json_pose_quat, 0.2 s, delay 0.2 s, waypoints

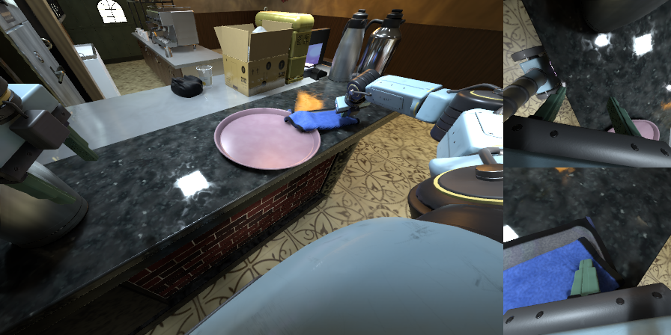R 425 -777 1028, 34 -50 -80, -58 -78 25, 0. L 402 79 1194, 17 -6 -98, 85 -50 18, 71. Camera 88 -45 1398, 58 -41 -71, -57 -82 0
{"right": {"position": [0.425, -0.777, 1.028], "rotation": [0.205, 0.911, -0.261, 0.243], "gripper": 0.000}, "left": {"position": [0.402, 0.079, 1.194], "rotation": [0.070, 0.864, 0.495, 0.059], "gripper": 0.071}}

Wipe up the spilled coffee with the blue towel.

{"right": {"position": [0.413, -0.830, 1.024], "rotation": [0.206, 0.914, -0.255, 0.238], "gripper": 0.010}, "left": {"position": [0.402, 0.078, 1.194], "rotation": [0.070, 0.866, 0.491, 0.059]}}
